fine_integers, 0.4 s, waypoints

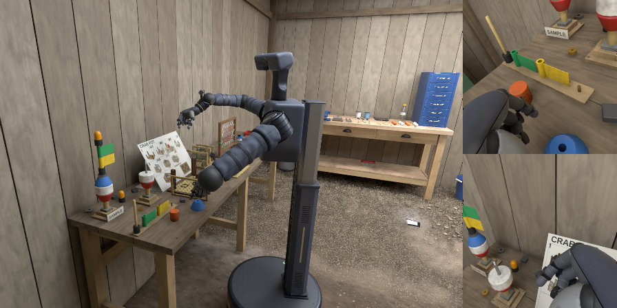R 539 -154 1134, 6 64 -77, 100 -9 0, 22, tips 15 21 125, 15 73 126, 6 44 74, -10 40 66, -22 39 60. L 407 84 841, 23 -25 -94, -74 -68 0, 61, tips 15 5 124, 15 -99 125, 6 -44 74, -10 -40 66, -22 -39 59. Base. Camera 168 1302 1428, 7 -95 -29, -100 -8 2
53883,-15395,113386,-19115,-17434,-6934,2249,1527,2076,12455,1549,7294,12585,636,4356,7399,-978,3989,6617,-2157,3880,5986,40722,8443,84107,27117,-11936,4817,6148,1468,532,12431,1490,-9854,12541,628,-4378,7419,-1000,-3993,6618,-2153,-3862,5934,0,0,0

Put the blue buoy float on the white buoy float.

53882,-15414,113377,-19116,-17433,-6934,2196,1512,2088,12454,1540,7291,12586,634,4364,7417,-982,3986,6610,-2137,3876,5992,41299,7879,82045,27113,-11933,4815,5280,1481,-166,12441,1493,-9223,12548,630,-4388,7397,-1003,-3998,6636,-2083,-3902,5938,0,1,-2
